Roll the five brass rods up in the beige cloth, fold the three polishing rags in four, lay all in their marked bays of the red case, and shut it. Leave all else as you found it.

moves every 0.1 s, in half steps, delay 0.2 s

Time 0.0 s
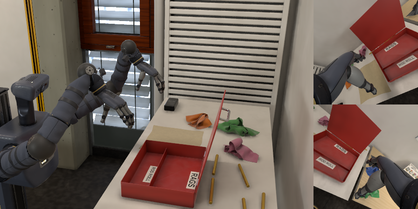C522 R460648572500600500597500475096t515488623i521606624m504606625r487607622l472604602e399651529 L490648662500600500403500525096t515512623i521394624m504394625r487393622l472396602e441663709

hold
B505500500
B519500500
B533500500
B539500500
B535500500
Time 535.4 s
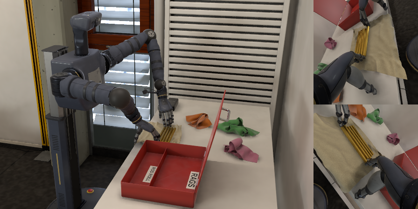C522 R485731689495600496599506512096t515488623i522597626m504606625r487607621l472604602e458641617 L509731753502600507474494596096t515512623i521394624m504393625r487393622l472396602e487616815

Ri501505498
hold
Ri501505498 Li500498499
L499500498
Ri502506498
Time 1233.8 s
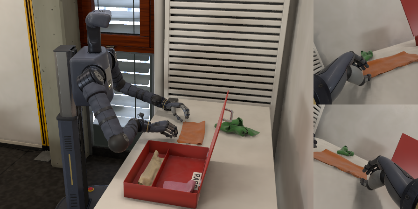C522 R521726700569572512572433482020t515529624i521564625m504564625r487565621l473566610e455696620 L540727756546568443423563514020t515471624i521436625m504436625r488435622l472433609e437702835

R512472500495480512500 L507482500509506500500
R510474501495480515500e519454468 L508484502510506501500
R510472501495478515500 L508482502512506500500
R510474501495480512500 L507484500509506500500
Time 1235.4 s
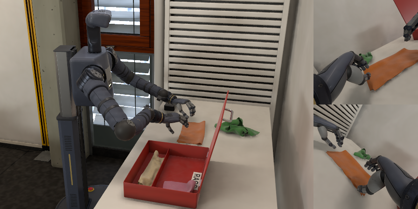C522 R530718704542587524584452527067t515506624i521589626m504587626r487588622l473588609e464675609 L549722754543576451427561530015t515467624i521437625m504437625r488436622l472434609e453690841

R524498514490474510500e536448507 L520504495506502499500
R524498514489474509500e535448510 L519504494506502499500m500501500
R521498516491474508500e538444515 L518502495506502499500
R521498516492474509500e540442521 L516502496505502497500
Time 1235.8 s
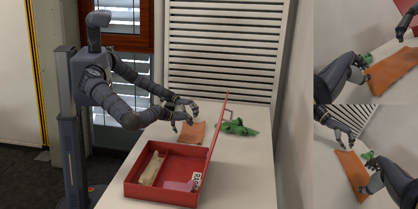C522 R535718707531592524579461547070t515504624i521589626m504589626r487590622l474588609e471666610 L554723753543578454429561535018t515470625i521437626m504436625r488436622l472434609e459689839

R521498516490474510500 L514504497505502497500
R522498518489474509500 L513504495508504498500
R520498519489474509500 L511504496508504498500
R518498520490474510500 L510504497506502499500
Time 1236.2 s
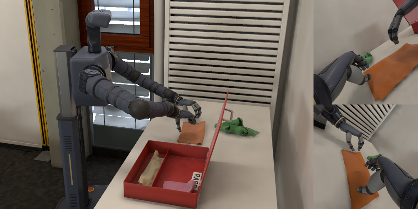C522 R539718711520596522570471565070t515504624i521589626m504589626r487590622l474588609e480653615 L557724752544579457430560539018t515470625i521437626m504437625r488436622l472434609e463687838

R519500521490474510500 L507504496506502499500
R522498518489476509500 L506504499505502497500
R521492513493482504500e526408602 L504504500505502497500
R514494508493486504500e512464558
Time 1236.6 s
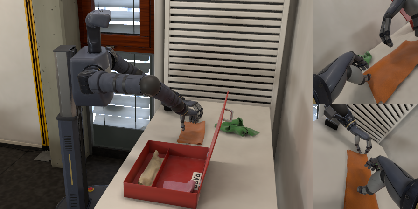C522 R543718715509598517557481580070t515504624i521589626m504589626r487590622l474588609e491631630 L559725751544580460432559544018t515470625i521437626m504437625r488436622l472434609e467685837

R505504504492488507500 L501500497503502498500
R506504503492488507500 L500502496
R509506511493484504500e508498534 L500504500503500501500
R514512520492478502500e513516534 L499506503
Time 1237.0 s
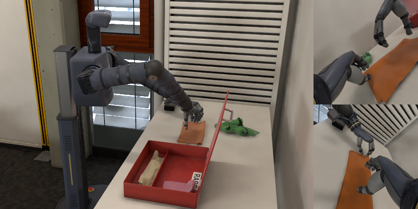C522 R546718716504599512548487587070t515504624i521589626m504589626r487590622l474588609e495619646 L560725751545581462434559547018t515470625i521437626m504437625r488436622l472434609e468685837

R515526522491474500500e516530539 L500506500
R515542522493474500500e518548540 L499508498
R513542518493476500500e515552531 L499508498
R509532516495482499500e510542522
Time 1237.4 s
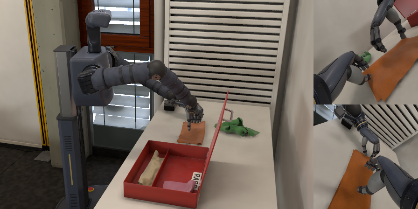C522 R549722720501600507533493594070t515504624i521589626m504589626r487590622l474588609e498621655 L560727751545581463434558547018t515470625i521437626m504437625r488436622l472434609e468685836

R505518509496490498500e505526509 L500502500
R500506504e503510505
R500500500500500500500e501502502
hold
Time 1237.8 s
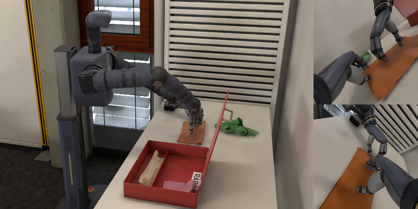C522 R551728723501600503521497598070t515504624i521589626m504589626r487590622l474588609e500630660 L560728751545581463433558547018t515470625i521437626m504437625r488436622l472434609e468686836

hold
R500502500
R499504498 L499502498
R499506498502500499500e500512488 L499504498
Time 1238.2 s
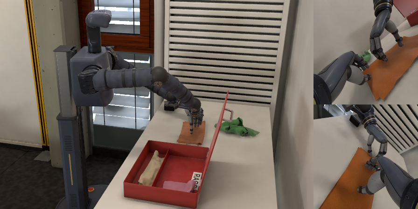C522 R551728723501600503522497598070t515504624i521589626m504589626r487590622l474588609e500630660 L560728751545581463434558547018t515470625i521437626m504437625r488436622l472434609e468686836

R500506500e501518486 L499504498
R500508500 L499504498
R500506500502500499500 L499504498
R500506500 L500504500
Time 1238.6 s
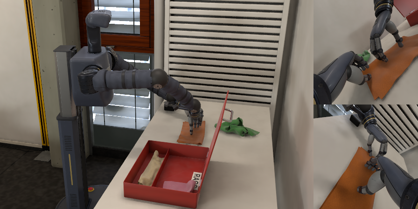C522 R550730723501600504522496598070t515504624i521589626m504589626r487590622l474588609e500633658 L560729750545581463433558547018t515470625i521437626m504437625r488436622l472434609e467686835

R500508500e499514489 L500504500
R500506500 L500504500
R499504498 L500504500
R500504500 L500504500
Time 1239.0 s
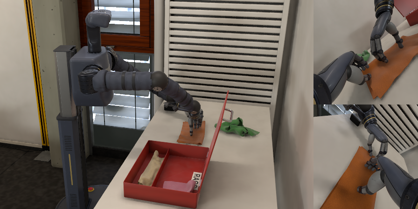C522 R550731723502600504522495598070t515504624i521589626m504589626r487590622l474588609e500635657 L559729750545581463434558547017t515469625i521437626m504437625r488436622l472434609e467687835

R500502500 Lt500501500
R500502500503500501500
Lt500502500
R499502498500500500500 Lt499503500
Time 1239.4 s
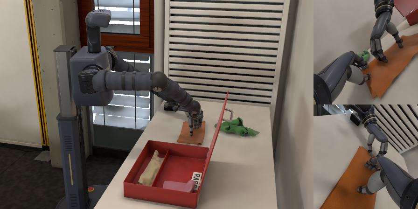C522 R551731723502600504522495598070t515504624i521589626m504589626r487590622l474588609e500636657 L559730750545581463434558547016t515468624i521437626m504437625r488436622l472434609e467687835

hold
hold
R501502502 Lt500504501
R500502504e501510497
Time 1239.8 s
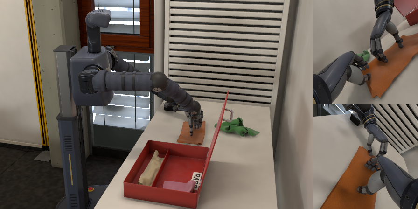C522 R550731723502600505522495597070t515505624i521589626m504589626r487590622l474588609e500636656 L559730750545581463434558547016t515468624i521437626m504437625r488436622l472434609e467687835

R501502506e501512497
R502502508e502514499 Lt500504501
R501502511e502514499
R501502511 Lt500505501
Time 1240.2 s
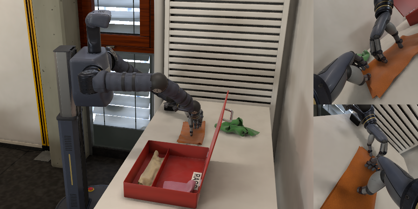C522 R551731724501600504522495598071t515503624i521589626m504589626r487590622l474588609e500637656 L559730750545581463434558547016t515468624i521437626m504437625r488436622l472434609e467688835

R503502510
R503502510t501503501
R501502511e501514497
R500502509
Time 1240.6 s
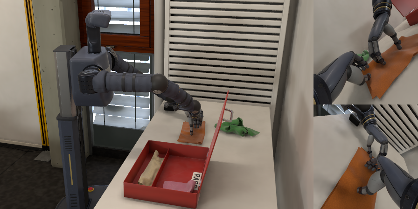C522 R551731726501600504522495597072t515502624i521589626m504589626r487590622l474588609e500638657 L559730750545581463434558547017t515469624i521437626m504437625r488436622l472434609e467687835

R502502508t501504500 Lt499505501
R503502510 Lt499505501
R502502508e499512498 Lt500506502e500500500
R501502506t500503500e500512496
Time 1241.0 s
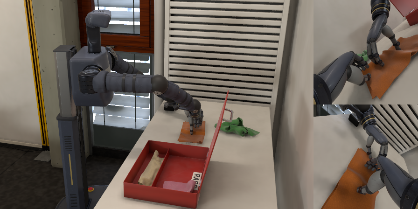C522 R551731728501600504522495598071t515504625i521589626m504589626r487590622l474588609e500640657 L559730750545581463434558547017t515469624i521437626m504437625r488436622l472434609e467687835

hold
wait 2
Rt500506500i500496500m500495500r500495500l499498500
Rt500505500l499498500
Rt500505500i500496500m500495500r500495500l499499499
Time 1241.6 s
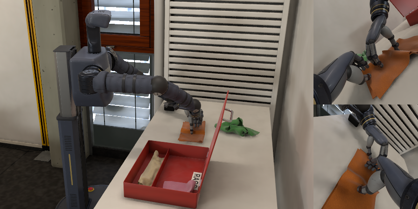C522 R552731729501600504522495598070t515505624i521589626m504589626r487590622l474588609e500641658 L559729750545581463434558547017t515469625i521437626m504437625r488436622l472434609e467687835

Rt500505500i500496500m500495500r500495500l499502499
Ri500496500m500495500r500495500l499503498
Rt500505500i500495500m500495500r500495500l499505498 Lt500507500
Rt500505500i500495500m500495500r500495500l499508498
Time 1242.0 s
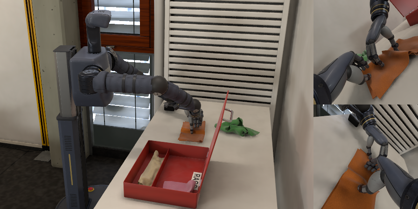C522 R552731729502600505522495598061t515509624i521585626m504584626r487584622l474583611e500641658 L559729750545581463434558547017t515469625i521437626m504437625r488436622l472434609e467687835

Rt500505500i500495500m500494500r500495500
Rt500505500i500495500m500494500r500495500
Rt500505500i500495500m500494500r500495500
Ri500495500m500494500r500495500
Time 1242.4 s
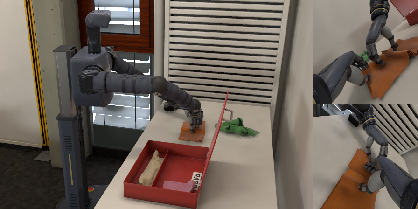C522 R552731729501600505522495598050t515513624i521579626m504577626r487577622l473588610e500641657 L560729750545581463434558547018t515470624i521437626m504437625r488436622l472434609e467687835

Rt500504500i500494500m500494500r500495500 Lt499506502
Rt500504500i500494500m500494500r500495500
Rt500504500i500494500m500494500r500495500
Rt500504500i500494500m500494500r500495500
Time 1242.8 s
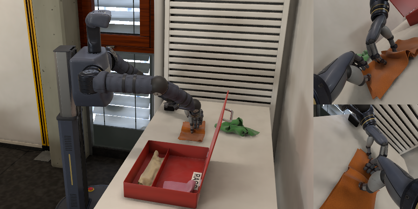C522 R552731729502600505522495598040t515516624i521573626m504570626r488571622l472590609e500641657 L560729750545581463434558547018t515470624i521437626m504437625r488436622l472434609e467687835

Rt500505500i500494500m500494500r500495500
Rt500505500i500494500m500494500r500495500
Rt500505500i500494500m500494500r500495500
Rt500505500i500494500r500495500 Lt500506501
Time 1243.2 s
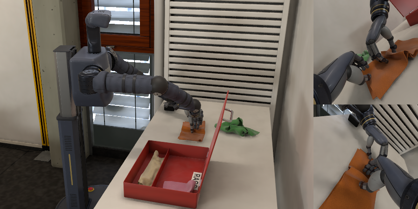C522 R552731729502600505522495598029t515520624i521565626m504562626r488565622l472590609e500641657 L559729750545581463434558547018t515470625i521437626m504437625r488436622l472434609e467687835

Rt500505500i500495500r500495500
Rt500505500
Rt500506500
Rt500506500
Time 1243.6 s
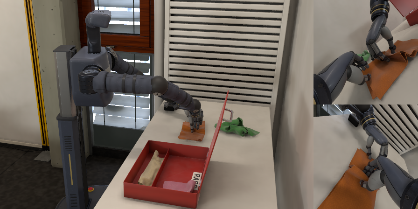C522 R552731729502600505522495597018t515525625i521558626m504557626r488559622l472590609e500641657 L559729750545581463434558547018t515470625i521437626m504437625r488436622l472434609e467687835

Rt500506500
Rt500506500
Rt500506500
Rt501502499i500498499m500499499r500497500
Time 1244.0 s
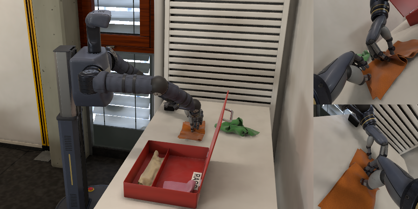C522 R552731729502600505522495597011t515530625i521557626m504556626r488558622l472590609e500641657 L559729750545581463434558547018t515470625i521437626m504437625r488436622l472434609e467687835

Rt502516495i499490497m500494498r500491500
Rt503527488i499483494m500490496l500499500
Rt503528487i499484493
Rt502524489i499486494
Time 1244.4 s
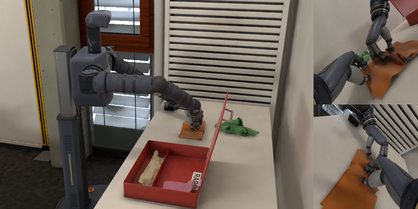C522 R552731729501600505522495597005t515535624i521554625m504556625r488555622l472590609e500641657 L559729750545581463434558547018t515470625i521437626m504437625r488436622l472434609e467687835

Rt502522490i498487494l500498501
Rt501521491
Ri498487495r500499500
Rl501501500
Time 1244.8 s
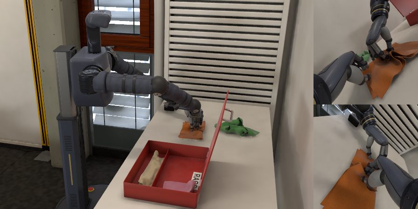C522 R552731729502600505522495597000t516538623i522553625m504553625r488549622l472589609e500641657 L559729750545581463434558547018t515470625i521437626m504437625r488436622l472434609e467687835

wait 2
Rt502520492r500499500
L500502500
L500494500
Re500508496 L499484503
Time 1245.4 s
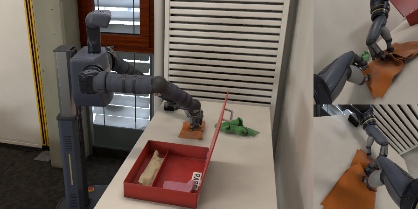C522 R552731729501600505522495597000t516538624i520553625m504553625r488548622l473588610e500641657 L559729750545581463434558547018t515470625i521437626m504437625r488436622l472434609e467687835

R500500500 L499476505t500504500
R500496500 L497472506500504500500t500498499
R500492500e498500492 L497476511500508500500t500495499
R500484500e497498486 L497480515498512501500
